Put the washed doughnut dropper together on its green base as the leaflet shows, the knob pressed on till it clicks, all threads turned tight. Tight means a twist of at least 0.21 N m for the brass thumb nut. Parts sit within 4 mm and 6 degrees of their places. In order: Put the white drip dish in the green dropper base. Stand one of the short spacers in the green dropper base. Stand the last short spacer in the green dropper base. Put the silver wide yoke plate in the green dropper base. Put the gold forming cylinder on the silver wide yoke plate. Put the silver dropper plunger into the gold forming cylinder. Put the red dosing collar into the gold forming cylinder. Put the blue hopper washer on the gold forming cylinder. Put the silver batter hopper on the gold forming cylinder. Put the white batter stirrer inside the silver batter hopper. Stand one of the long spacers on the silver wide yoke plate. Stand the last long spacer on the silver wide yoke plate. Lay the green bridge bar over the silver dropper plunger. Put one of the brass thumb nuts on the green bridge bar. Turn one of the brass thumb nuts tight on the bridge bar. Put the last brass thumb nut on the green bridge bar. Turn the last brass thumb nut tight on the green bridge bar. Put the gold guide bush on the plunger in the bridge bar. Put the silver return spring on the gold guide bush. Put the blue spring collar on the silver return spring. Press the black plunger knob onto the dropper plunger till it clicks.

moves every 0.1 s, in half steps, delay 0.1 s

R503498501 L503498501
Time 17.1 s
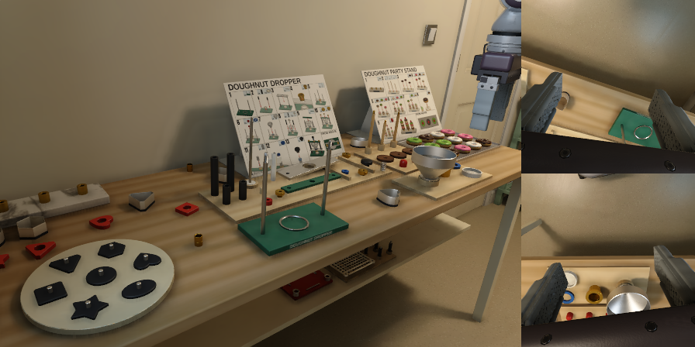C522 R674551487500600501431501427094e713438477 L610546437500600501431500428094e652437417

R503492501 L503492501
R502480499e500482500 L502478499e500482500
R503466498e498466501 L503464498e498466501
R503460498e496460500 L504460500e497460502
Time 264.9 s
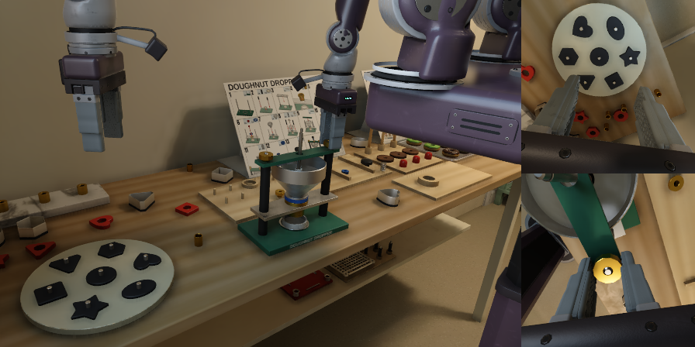C522 R541568466500600500470500595031e563446464 L441548397499600500494500400060e493445393

R503498498500502500500
R503500501500492500500
R503500501500454500500
R503498501500412500500
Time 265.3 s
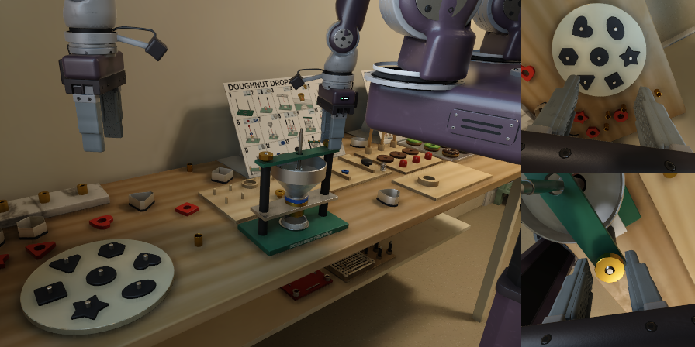C522 R541568466500600500476500597037e563446464 L441548397499600500494500400060e493445393

R503498501500394500500
R503498501500390500500
R504498500500390500500
R504498500500392500500
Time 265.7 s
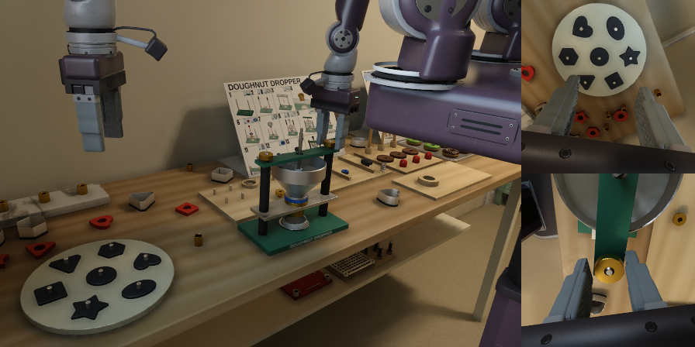C522 R541568466500600501417500556037e563446464 L441548397499600500494500400060e493445393

R502500499500392500500
R502500499500390500500
R503498501500390500500
R503498501500392500500
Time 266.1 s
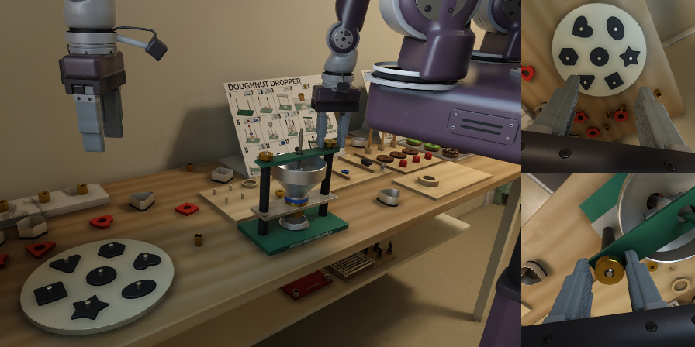C522 R541568466500600501403500476037e563446464 L441548397499600500494500400060e493445393

R503498501500392500500
R503498501500392500500
R503498501500390500500
R504500500500390500500
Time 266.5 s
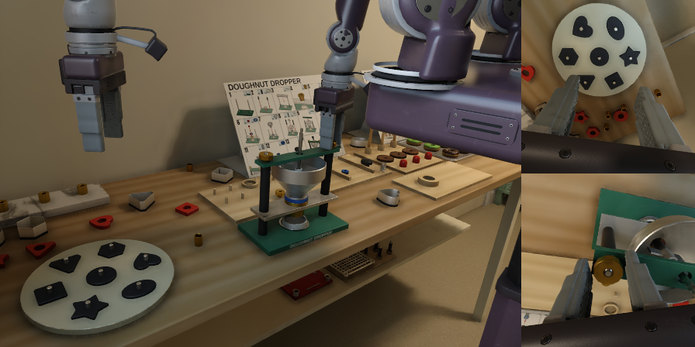C522 R541568466500600500452500412037e563446464 L441548397499600500494500400060e493445393

R504500500500390500500
R503498501500392500500
R503498501500392500500
R503498501500390500500
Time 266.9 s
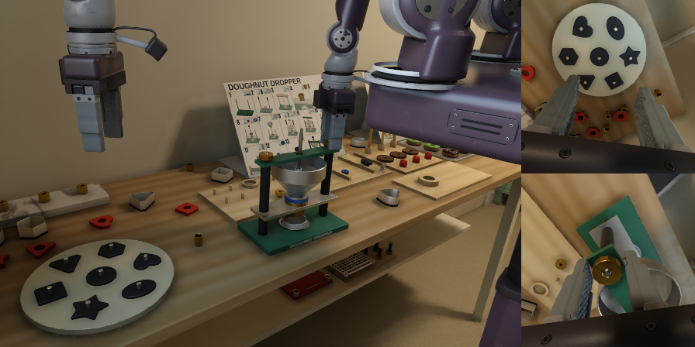C522 R542568466500600500533500406037e563446464 L441548397499600500494500400060e493445393

R502498499501390502500
R502498499501392502500
R503500501500392500500
R503500501500390500500
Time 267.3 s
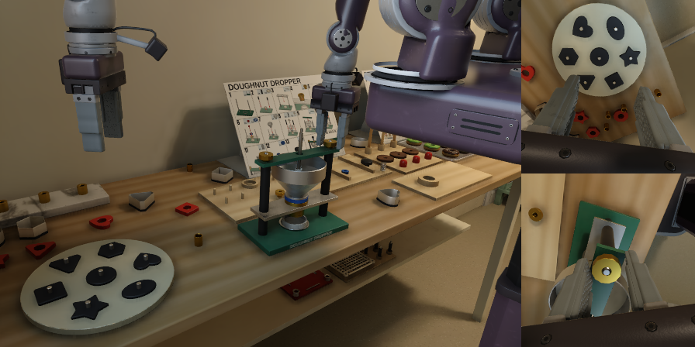C522 R541568466500600500592500461037e563446464 L441548397499600500494500400060e493445393

R503498501501390502500
R503498501501392502500
R504498500500392500500
R504498500500398500500
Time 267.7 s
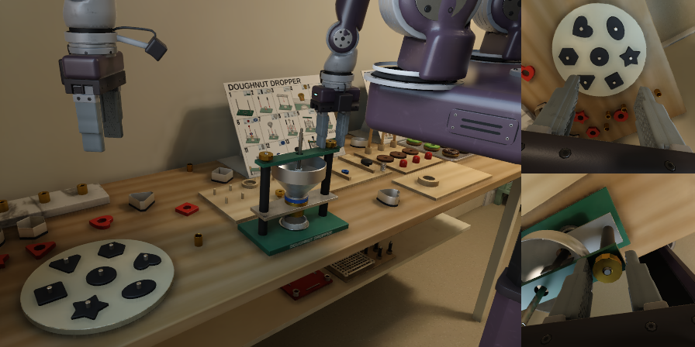C522 R541568466500600500591500542037e563446464 L441548397499600500494500400060e493445393

R503498501500438500500
R503500501500478500500
hold
R502498499501502502463
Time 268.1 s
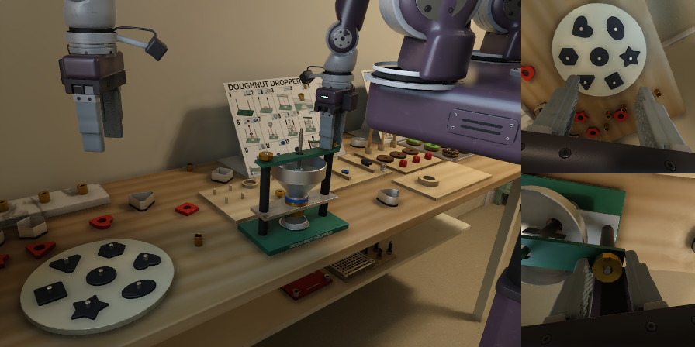C522 R542568466501600500560500580037e563446464 L441548397499600500494500400060e493445393

hold
R503498501500500500500
hold
hold
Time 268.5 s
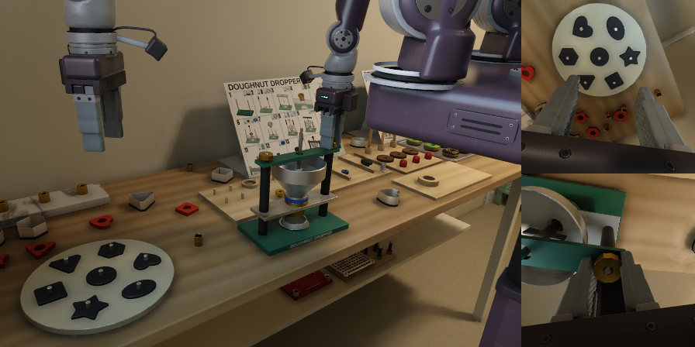C522 R541568466500600500560500580029e563446464 L441548397499600500494500400060e493445393

hold
R503498501500544500500
R503498501500586500500
R503498501500600500500
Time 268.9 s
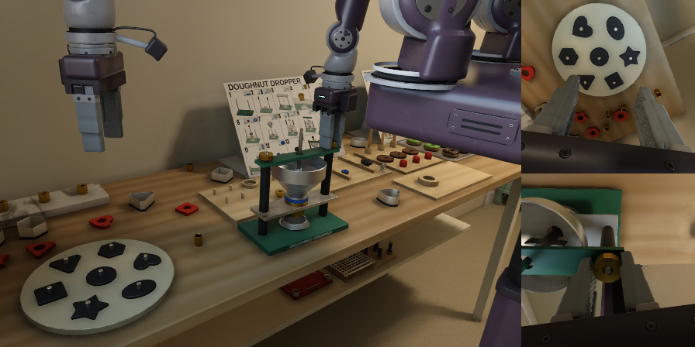C522 R541568466500600500577500564029e563446464 L441548397499600500494500400060e493445393

R503498501500600500500
R504498500500600500500
R505498501500602500500
R505498501500602500500
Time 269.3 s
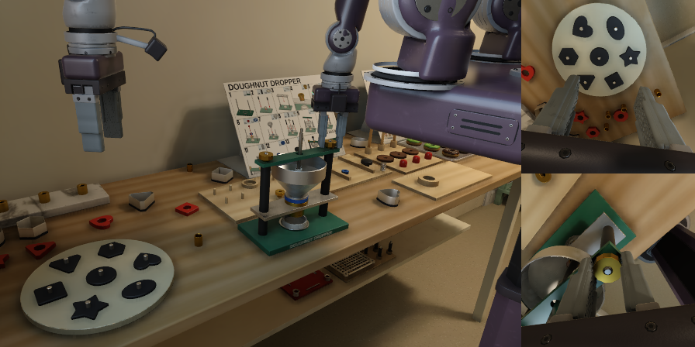C522 R541568466500600500600500493029e563446464 L440548397499600500494500400060e493445393

R505498501500600500500
R505498501500600500500
R507498500500602500500
R507498500500602500500
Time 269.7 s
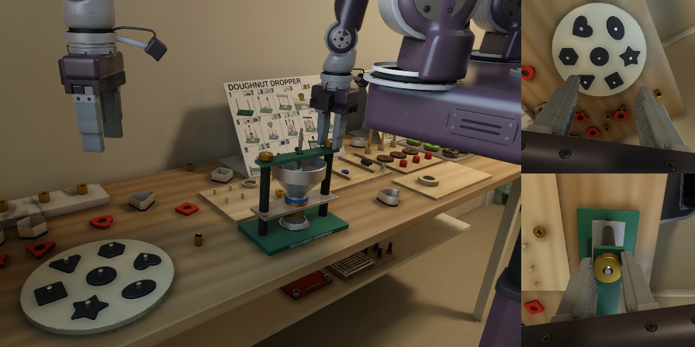C522 R541568466500600500567500425029e563446464 L440548397499600500494500400060e494445393

R507498500500602500500
R507498500500602500500
R509498499500602500500
R508498498500600500500
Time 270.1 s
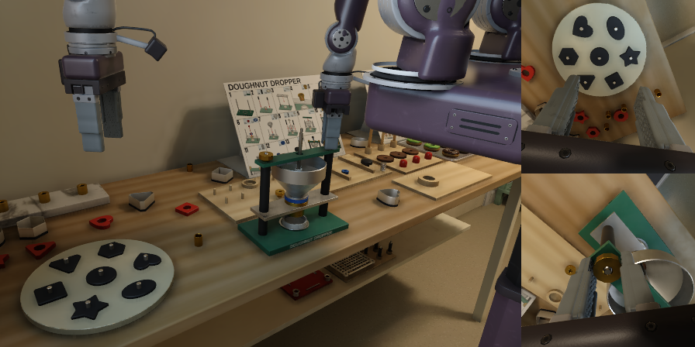C522 R541569466500600500495500400029e563446464 L440548397499600500494500400060e494445393

R508498498499600498500
R508498498499602498500
R508498498499602498500
R508498498500600500500
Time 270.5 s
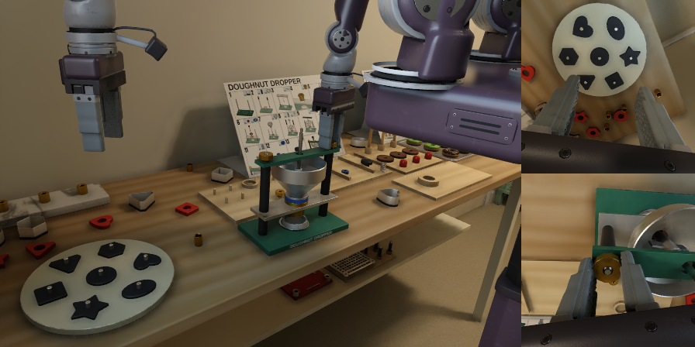C522 R541569467500600500426500433029e563446464 L441548397499600500494500400060e494445393

R507498496500594500500
R507498496497562499500
R504498500498528501500
R505498501500512500500
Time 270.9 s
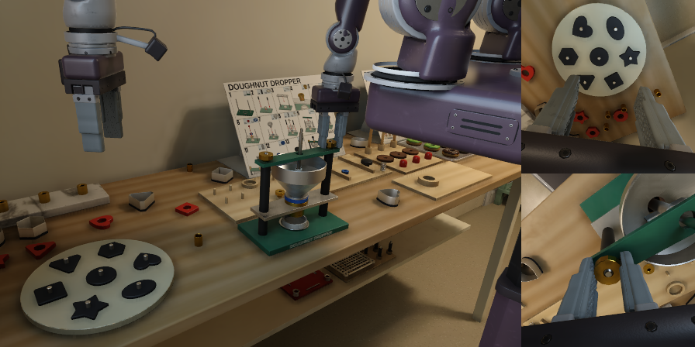C522 R541569466500600500402500483027e563446464 L441548396499600500494500400060e494445393

R505498501500508500500
R505498501500508500500
R505498501500508500500
R505498501500508500500
